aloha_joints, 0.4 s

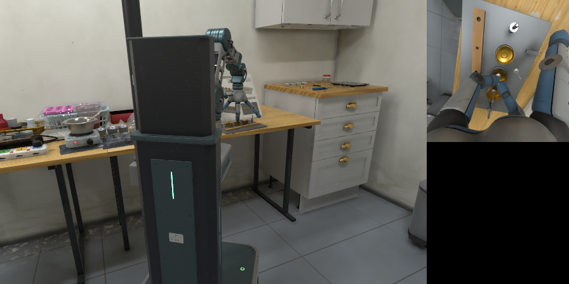R joints -4 15 19 107 0 55 -23, 592 -57 50, 0 0 -100, 98 22 0, 0, tips 0 -9 158, 121 0 141, 0 9 157, -118 0 143. Torso joints 450. Base. Camera -870 -289 391, 92 24 -31, 24 -97 -2
[-0.070, 0.254, 0.328, 1.861, 0.004, 0.954, -0.410, 0.00, 0.000, -0.009, 0.158, 0.121, 0.000, 0.141, 0.000, 0.009, 0.157, -0.118, 0.000, 0.143, 0.450, 0.000, 0.000, 0.000]

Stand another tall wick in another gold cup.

[-0.070, 0.254, 0.332, 1.864, 0.004, 0.948, -0.410, 0.00, 0.000, -0.008, 0.157, 0.121, 0.000, 0.141, 0.000, 0.007, 0.157, -0.119, 0.000, 0.142, 0.450, 0.000, 0.000, 0.000]
